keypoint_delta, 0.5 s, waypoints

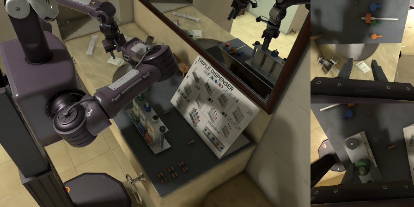R -64 904 879, 0 100 0, 97 0 23, 35. L -183 850 1134, 11 95 28, -93 20 -31, 46. Base. Camera 1080, 1 73 68, 100 -1 0

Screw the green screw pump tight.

R501499499524500549474500455 L500500501 B500500500
